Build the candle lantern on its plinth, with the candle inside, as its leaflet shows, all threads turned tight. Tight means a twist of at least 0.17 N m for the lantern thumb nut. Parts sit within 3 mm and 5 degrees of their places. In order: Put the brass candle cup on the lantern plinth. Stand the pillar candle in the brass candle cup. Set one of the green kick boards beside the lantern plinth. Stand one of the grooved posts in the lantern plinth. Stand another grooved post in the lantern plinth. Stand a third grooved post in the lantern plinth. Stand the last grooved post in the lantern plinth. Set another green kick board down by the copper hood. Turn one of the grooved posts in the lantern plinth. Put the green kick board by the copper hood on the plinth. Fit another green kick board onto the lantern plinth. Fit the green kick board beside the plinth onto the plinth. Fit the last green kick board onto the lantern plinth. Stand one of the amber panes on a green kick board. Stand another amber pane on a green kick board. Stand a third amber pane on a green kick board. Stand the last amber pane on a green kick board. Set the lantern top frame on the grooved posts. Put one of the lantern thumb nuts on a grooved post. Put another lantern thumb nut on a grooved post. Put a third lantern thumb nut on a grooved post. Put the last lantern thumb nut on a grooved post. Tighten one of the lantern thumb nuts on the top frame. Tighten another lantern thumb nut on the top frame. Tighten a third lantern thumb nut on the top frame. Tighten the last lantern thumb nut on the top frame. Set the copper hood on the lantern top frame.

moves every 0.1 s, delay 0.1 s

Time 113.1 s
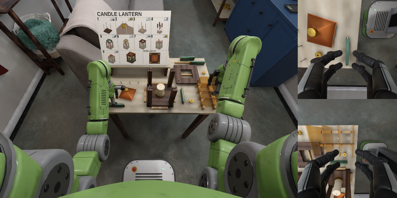C561 R589646347500600500501500400040t519472647i518528647m482528647r482472647e564606277 L451671343500600500499500400025t519520647i518480646m482480647r482520646e452631269

hold
L499513499
L498526499
L498531499
L499526499
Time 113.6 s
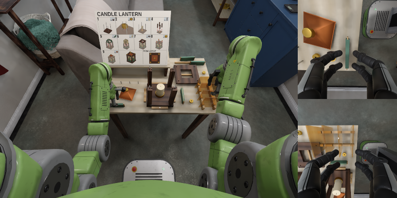C561 R589646347500600500501500400040t519472647i518528647m482528647r482472647e564606277 L451676343500600500499500400025t519520647i518480646m482480647r482520646e452633269

L500516499
hold
hold
hold
Lt500495500i500504500m500505500r500495500
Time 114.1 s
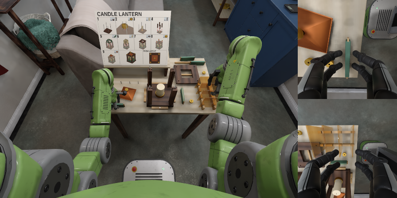C561 R589646347500600500501500400040t519472647i518528647m482528647r482472647e564606277 L451683343500600500499500400025t519520647i518480646m482480647r482520646e452636268

L499500499
Lt500495500i500504500m500506500
Lt500495500i500504500m500506500r500495500
Lt500495500i500504500m500506500r500495500
Lt500495500i500504500m500506500r500495500
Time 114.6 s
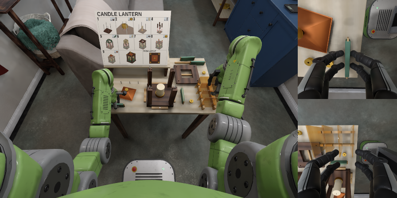C561 R589646347500600500501500400040t519472647i518528647m482528647r482472647e564606277 L450684343500600500499500400014t519514647i518484646m482486647r482515646e452636268

Lt500495500i500504500m500501499r500499500
Lt500498499i500502499m500505498r500497499
Lt500494497i500508497m500511495r500490496
Lt500490495i500515494m500517493r500484493
Lt500489495i500517493m500518492r500482492
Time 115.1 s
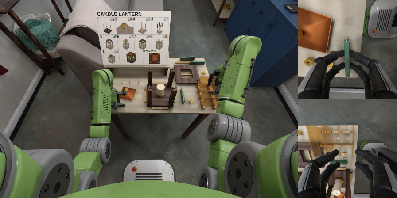C561 R589646347500600500501500400040t519472647i518528647m482528647r482472647e564606277 L450684343500600500499500400008t519511646i518486646m482488647r482512647e452636268

Li500516493
Li500515493
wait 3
L499493499
L499483499
L500481499500499500500
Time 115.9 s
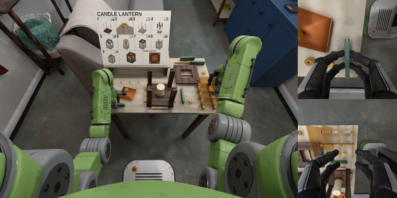C561 R589646347500600500501500400040t519472647i518528647m482528647r482472647e564606277 L450683343500600500499500400007t519510646i518488646m482489647r482512647e452636268

hold
hold
hold
L499499499
L500489499500502500500
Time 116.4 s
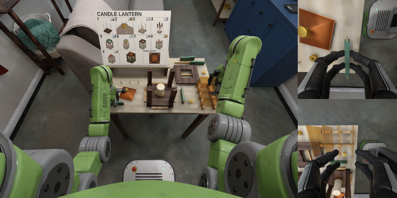C561 R589646347500600500501500400040t519472647i518528647m482528647r482472647e564606277 L450678343500600500499500400007t519510646i518488646m482489647r482512647e452635268

L501472499500506500500
L507457501500515501500
L517449505500526502500
L528448510500534502500
L537451513500538502500
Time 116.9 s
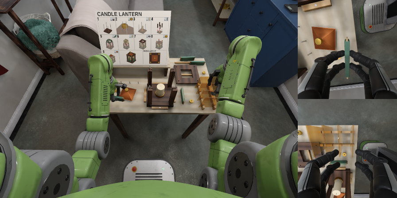C561 R589646347500600500501500400040t519472647i518528647m482528647r482472647e564606277 L455660345498600501473500404007t519510646i518488646m482489647r482512647e453626271

L542457515501538502500
L546461516501538502500
L548464516501538501500
L550467517502538501500
L551470517503538500500
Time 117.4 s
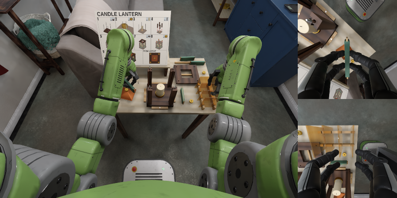C561 R589646347500600500501500400040t519472647i518528647m482528647r482472647e564606277 L478640353496600504418499443007t519510646i518488646m482489647r482512647e462607280

L552472518503538500500
L549478517502535500500
L542487514502530499500
L529500510502521499500
L513516504
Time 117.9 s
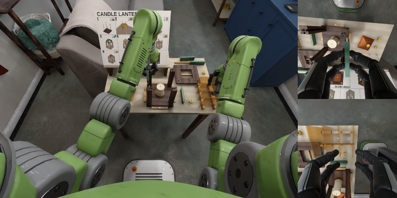C561 R589646346500600500501500400040t519472647i518528647m482528647r482472647e563606277 L503629362499600509400499500007t519510646i518488646m482489647r482512647e473596290

L501521500501502499500
L497513498
hold
L499500499
hold
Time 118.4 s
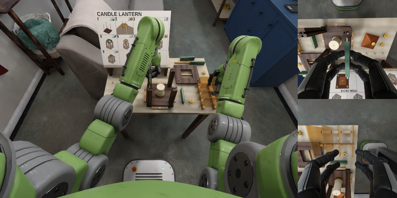C561 R589646346500600500501500400040t519472647i518528647m482528647r482472647e564606277 L505635363500600510400499505007t519510646i518488646m482489647r482512647e475600291

L499500499500500499500
L497500498500499498500
L497501497
hold
L499502499
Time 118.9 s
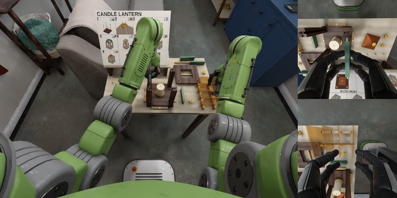C561 R589646346500600500501500400040t519472647i518528647m482528647r482472647e564606277 L504636362502600510400501504007t519510646i518488646m482489647r482512647e474601291

L499505499
L499507498
L498507497
L499506497
L499506498
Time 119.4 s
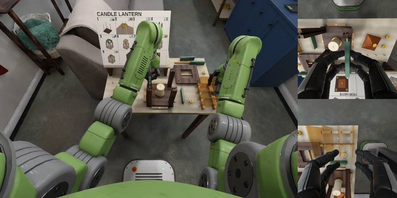C561 R589646346500600500501500400040t519472647i518528647m482528647r482472647e564606277 L504639362501600509400501504007t519510646i518488646m482489647r482512647e474603290

L499505499499500499500
L499504501496500500500
L499503502494500500500
L499503502494500500500m500516494
L499503501495500500500
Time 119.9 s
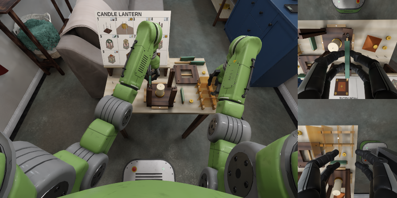C560 R589646347500600500501500400040t519472647i518528647m482528647r482472647e564606277 L504640363502600505400502504007t519511646i518488646m482489646r482511646e474603293

hold
hold
hold
L499513499499500500500
L499525499
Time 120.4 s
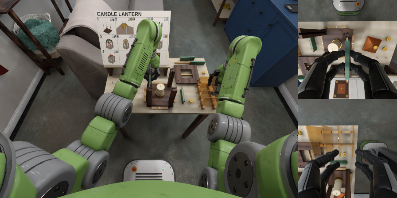C561 R589646347500600500501500400040t519472647i518528647m482528647r482472647e564606277 L504641363502600502400502504007t519510646i518488646m482489647r482511646e474601294

L498533500
L498533500499500499500
L498532499499500494500
L497531499500500489500t499489495m500517492r500484493
L495532499500499486500
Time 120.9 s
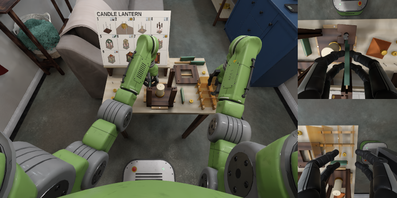C561 R589646347500600500501500400040t519472647i518528647m482528647r482472647e564606277 L504657363506600500400506504007t519510646i518488646m482488647r482511646e473611293

L495532500499499485500
L496532500499500485500
L497531500500500487500
L497528500500500492500
L498524499
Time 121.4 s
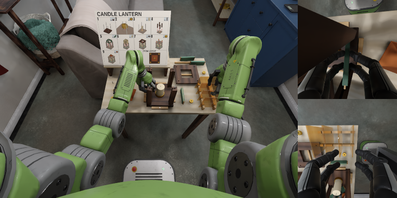C561 R589646347500600500501500400040t519472647i518528647m482528647r482472647e564606277 L504674363530596499405530503007t518510646i518487646m482488647r482510645e466623290

L498520498r500487494
hold
Li500518492m500513494r500491496
Lt500493497i500517493m500513494
hold
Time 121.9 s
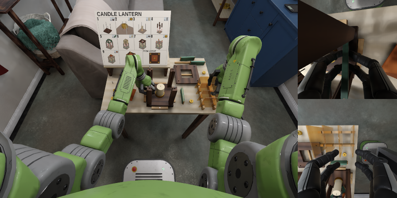C561 R589646347500600500501500400040t519472647i518528647m482528647r482472647e564606277 L503679363531595498405531503006t518508645i518486646m482493645r482505643e465625290

hold
L500493499501500500500
L500484499
L500476499501500503500t500491496i500518493
L500473498501500507500
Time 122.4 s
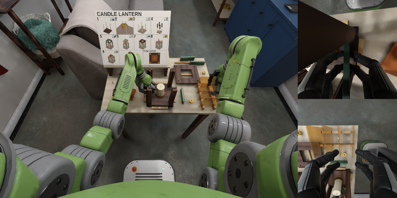C561 R589646346500600500501500400040t519472647i518528647m482528647r482472647e564606277 L503675363531595499405531503007t518509646i518487646m482494645r482505644e465624289

L501472498500500510500
L502473499500500512500
L502473500500500513500
L503473499500500513500
L502474499499500512500
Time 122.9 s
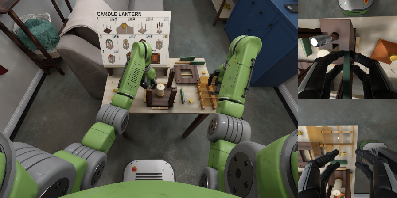C561 R589646346500600500501500400040t519472647i518528647m482528647r482472647e564606277 L503662363512599500401512503007t518510646i518487646m482494645r482505644e470617292

L501475499499500510500i499516493
Re500501501 L500482499500500506500e508480505
Le503490503
Li499516493
Li499516493
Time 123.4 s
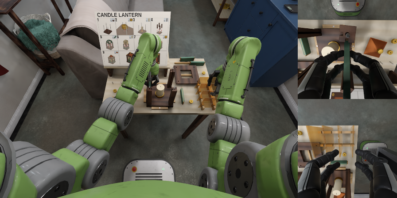C561 R589647347500600500501500400040t519472647i518528647m482528647r482472647e564607277 L504654363500600500400500503007t518510646i518487646m482494645r482505644e474609294

L499498499500500500500i499516493
Li498516493
L500493499i498516493
L499478499i498516493
L497465498500503500500i498516493
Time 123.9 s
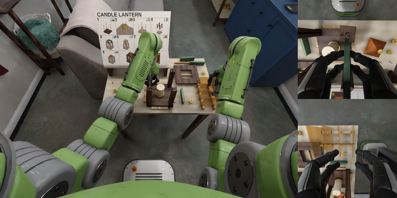C561 R589647346500600500501500400040t519472647i518528647m482528647r482472647e564607277 L504652363500600499400500503007t518510646i518487646m482494645r482505644e474608294

L493463495500509500500i498516493
L485471489500518500500t501490496i498516493
L469487480499530500500i498516493
L457502473499539501500i498516493
L452515470499544501500i498516493
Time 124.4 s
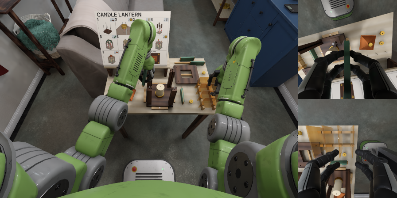C561 R589647346500600500501500400040t519472647i518528647m482528647r482472647e563607277 L495639358500600500406500535007t519510646i518487646m482494645r482505644e471600290

L453524471499545501500i498516493e476516466
L456532473499546501500i498516493
L461539475499546501500i498516493
L467545479499546500500i498516493
L475552484500541500500i498516493
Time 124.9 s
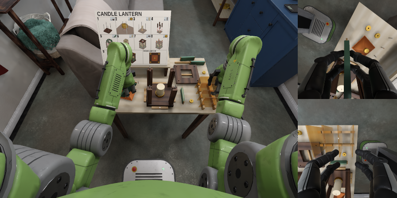C561 R589646347500600500501500400040t519472647i518528647m482528647r482472647e564606277 L474654345500600500461500592007t519510646i518487646m482494645r482505644e459606272

L485556490500531501500i498516493
L494555495500520501500i498516493
L498548498i498516493
L500535499501502500500i498516493
L500518499i498516493
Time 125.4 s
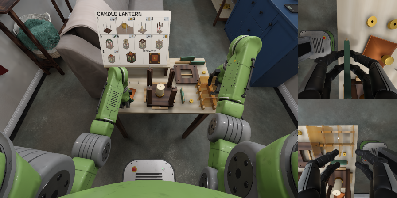C561 R589646347500600500501500400040t519472647i518528647m482528647r482472647e564606277 L468680341499600499500501600007t519510646i518487646m482494645r482505644e457617266

Li498516493
Li498516493
Li498516493
L500500500i498516493
L500502500500500499500i498516493
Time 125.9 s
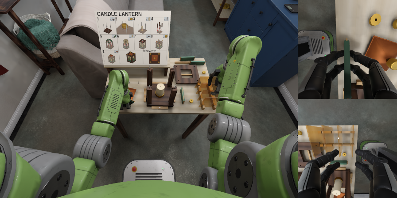C560 R589646347500600500501500400040t519472647i518528647m482528647r482472647e564606277 L468683341499600500500500600007t519510646i518487646m482494645r482505644e456619265

Li498516493
L499501499i498517493
L499501498501500500500i498517493
Li498517493
Li498516493
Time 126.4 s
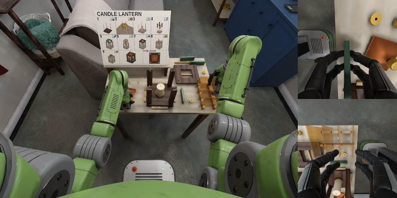C561 R589646347500600500501500400040t519472647i518528647m482528647r482472647e564606277 L468683342500600500500500600007t519510646i518487646m482494645r482505644e456620265

Lm500497500r500505502
hold
Lm500497500
Lm500496500r500504500
Lm500496500r500504500
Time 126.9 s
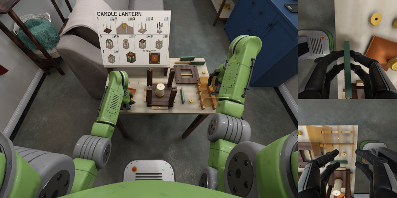C561 R589646347500600500501500400040t519472647i518528647m482528647r482472647e564606277 L468684341500600500500500600007t519510646i518487646m482491645r482509645e456620265

Lm500495501r500504501
Lm500495501r500505501
hold
hold
hold
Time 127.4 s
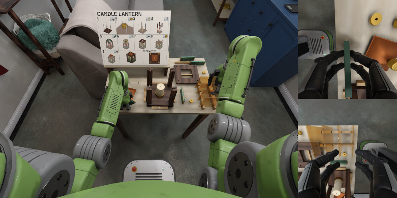C561 R589646347500600500501500400040t519472647i518528647m482528647r482472647e564606277 L468684341500600501500499600007t519510646i518487646m482485646r482515646e456620265

L501501500
L502502500
L503503499
L504503499
L504504500
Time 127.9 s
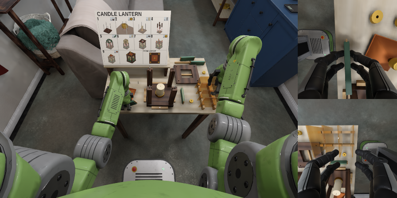C561 R589646347500600500501500400040t519472647i518528647m482528647r482472647e564606277 L470685342500600500500500600007t519510646i518487646m482484646r482516646e456620265

L503505500
L503505499
L502504499
L501502499
hold
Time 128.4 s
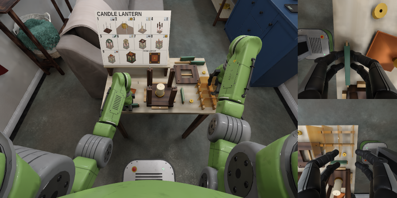C561 R589646347500600500501500400040t519472647i518528647m482528647r482472647e564606277 L471687342500600500500500600007t519510646i518487646m482484646r482516646e457621265

hold
hold
Lt500495498i500508497m500498500r500502500
Lt500501500i500499500m500499500r500499500
Lr500501500
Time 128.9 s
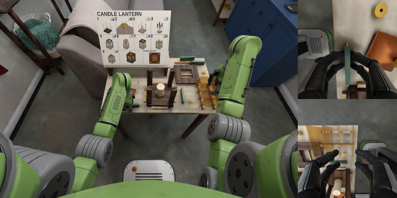C561 R589646347500600500501500400040t519472647i518528647m482528647r482472647e564606277 L471687342500600501500499600006t519510646i518488646m482483646r482517646e457621265

Lt500502500i500498500m500499500r500501500
Lt500502500i500498500m500498500r500503500
Lt500502500i500498500m500497500r500504500
Lt500507500i500495500m500496500r500504500
Lm500498500r500502500
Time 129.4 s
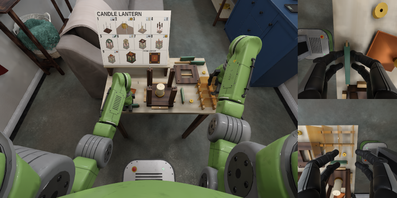C561 R589646347500600500501500400040t519472647i518528647m482528647r482472647e564606277 L471687342500600501500499600013t519514647i518484646m482481646r482519646e457621265

Lt499505500r500500501
Lr500499500
hold
hold
L500483499t500498500i500501500m500501500r500498500
L500465500t500495498i500506498m500506498r500493498
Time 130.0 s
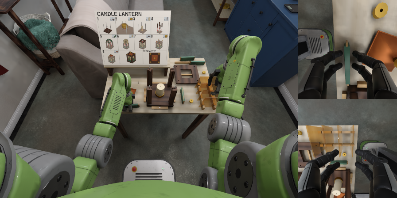C561 R589646347500600500501500400040t519472647i518528647m482528647r482472647e564606277 L471687342500600500500500600023t518520647i518480646m482480646r482520646e457621265

L502450502500498500500t500499500i500501500m500501500r500499500
L505445505499496500500i500499501m500500501
L511443512499495500500t500503501r500503501e506481522
L516445519499494500500e509482530
L522450525500494500500t500501500
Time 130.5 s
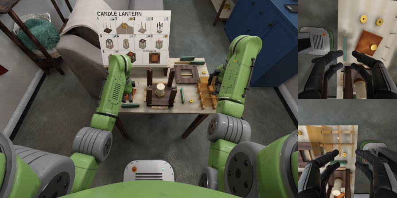C560 R589645347500600500501500400040t519472647i518528647m482528647r482472647e564606278 L475661346500600501494499600021t518519647i518481647m482481647r482518646e458612270

L525454530500494500500
L528459532500494500500
L530462533500494499500
L531466535500494499500
L532470538501494499500
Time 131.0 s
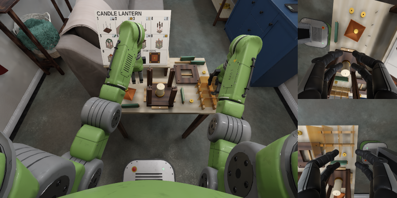C561 R589645347500600500501500400040t519472647i518528647m482528647r482472647e564606277 L489639362500600499483500599022t518519646i518481647m482481647r482519646e466599288

L533478539501494500500
L532487537501494500500
L523501527502496499500
L513512515502497499500e508500512
L504512505e502504503
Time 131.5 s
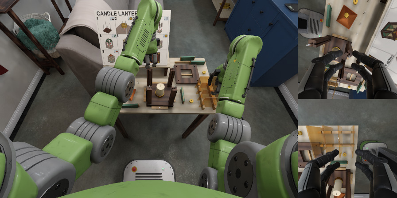C561 R589645346500600500501500400040t519472647i518528647m482528647r482472647e563606276 L503633379499600499474501597022t518519646i518481647m482481647r482519646e477586308

Le500504500
hold
hold
hold
hold
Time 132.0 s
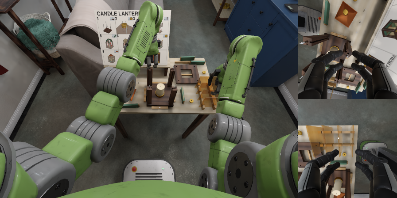C561 R589645346500600500501500400040t519472647i518528647m482528647r482472647e564606277 L505635380500600500473500596022t518519646i518481647m482481647r482519646e478587309

hold
L498500498
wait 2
L499499499
hold
L499505499
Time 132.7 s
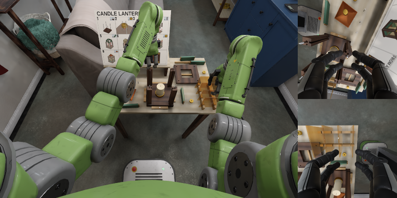C561 R589645346500600500501500400040t519472647i518528647m482528647r482472647e564606277 L504635380500600500473500596022t518519646i518481647m482481647r482519646e478587309

L499514499500501500500
L499523500500502500500
L499528500
L499530499
L499530498
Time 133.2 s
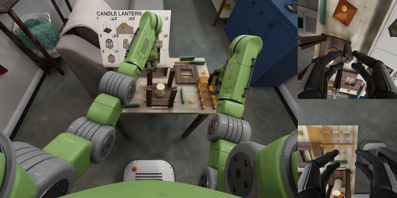C561 R589645346500600500501500400040t519472647i518528647m482528647r482472647e564606277 L504646380499600500475500597022t518519646i518481647m482481647r482519646e478592309

L499528498
L499523499
L499516499501500499500
hold
hold
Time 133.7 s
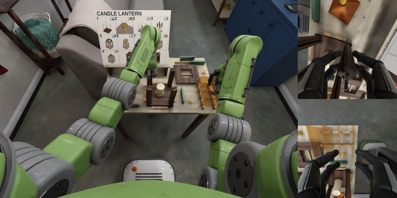C561 R589645346500600500501500400040t519472647i518528647m482528647r482472647e564606277 L505658380500600500475500597022t518519646i518481647m482481647r482519646e477599308

hold
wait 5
Lt500495500i500505500m500505500r500496500
hold
Lt500495500i500505500m500506500r500495500
Lt500495500i500505500m500506500r500495500
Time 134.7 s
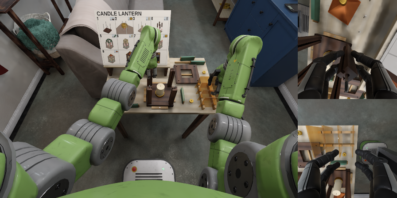C561 R589645346500600500501500400040t519472647i518528647m482528647r482472647e564606277 L505658380500600500475500597014t518515646i518485647m482485647r482516646e477600308

Lt500495500i500505500m500506500r500495500
Lt500495500i500505500m500506500r500495500
Lt500495500i500506500m500506500r500495500
Lt500501500i500500499m500503500r500495500
Li500500499m500500499r500495500
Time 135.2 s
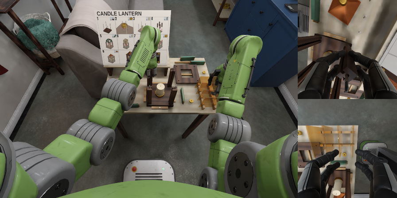C561 R589645346500600500501500400040t519472647i518528647m482528647r482472647e564606277 L505658380500600500475500597004t518509647i518489648m482491648r482509647e477600308

Lt500495498i500507497m500507497r500496498
Lt500489496i500515495m500514494r500490495
Lt500488495i500517493m500517492r500487493
Li500517493m500515493r500487493
Li500516493
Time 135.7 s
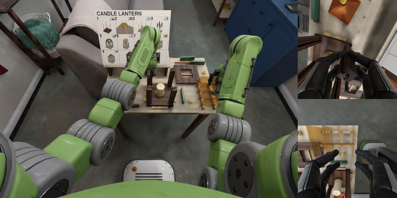C561 R589645346500600500501500400040t519472647i518528647m482528647r482472647e564606277 L504658380500600500475500597001t519508646i518491647m482494646r482507646e477600308

hold
hold
L499498499500496500500
L499498498500489500500
L499499498500482500500
L499500498500476500500
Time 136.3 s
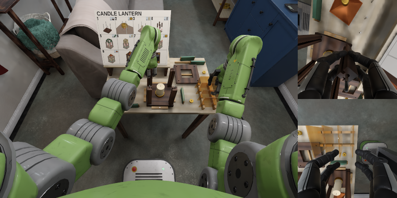C561 R589645346500600500501500400040t519472647i518528647m482528647r482472647e564606277 L504657380500600500468500595001t519508646i518491647m482494646r482507646e477600308

L499499498500473500500t499490495i500516492m500514493r500486493
L499498498501473500500t499488495i500518491m500516492r500485493
L499499498500479500500t499487494i500520490m500518491r500483492
Lt499486493i500521489m500519490r500482490
Lt499488494i500518491m500516492r500485492
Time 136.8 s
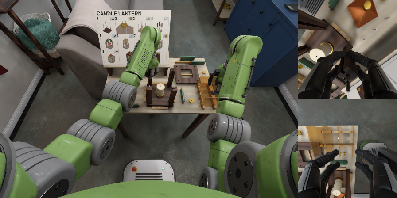C561 R589645346500600500501500400040t519472647i518528647m482528647r482472647e564606277 L504658380500600500431500573000t519508646i518491646m482494646r482507646e477602308

Lt499490496i500515493m500512494r500488494
hold
Lt500495498i500508497m500506497r500494497
Lt500500499i500501500m500501500r500499500
Lt500501500i500499500m500499500r500501500
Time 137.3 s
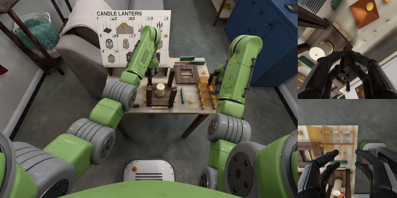C561 R589645346500600500501500400040t519472647i518528647m482528647r482472647e564606277 L504657380500600500430500572001t519508647i518491647m482494646r482508646e477602308

Lt500501500i500499500m500499500
Lt500501499i500498499m500498499r500501499
Lt500502499i500498499m500498499r500502499
Lt499509500i500491500m500489500r500509500
Lt499511500i500489499m500486500r500512500
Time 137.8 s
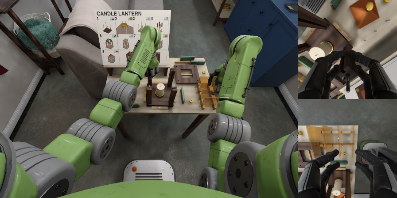C561 R589645346500600500501500400040t519472647i518528647m482528647r482472647e564606277 L504658380500600500430500572008t519512646i518488646m482491646r482510646e477602308

Lt499507500i500493500m500490500r500509501
Lm500496500
Lr500501500
hold
L499491499
L499476499
